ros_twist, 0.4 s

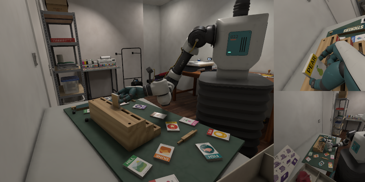R 384 -493 154, 86 -40 -32, -42 -91 1, 34, tips 15 13 124, 15 79 126, 6 45 63, -10 42 56, -22 42 51. Base. Camera 914 -110 387, -85 -44 -29, -45 89 -4

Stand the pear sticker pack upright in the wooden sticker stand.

twist: {linear: {x: -0.001, y: 0.001, z: -0.005}, angular: {x: 0.01, y: 0.01, z: 0.00}}
gripper: {position: 0.018}
thumb: {thumb_x: 0.000, thumb_y: 0.000, thumb_z: 0.000}
index: {index_x: 0.000, index_y: 0.000, index_z: 0.000}
middle: {middle_x: 0.000, middle_y: 0.000, middle_z: 0.000}
ring: {ring_x: 0.000, ring_y: 0.000, ring_z: 0.000}
little: {little_x: 0.000, little_y: 0.000, little_z: 0.000}
cmd_vel: {linear: {x: 0.000, y: 0.000}, angular: {z: 0.000}}
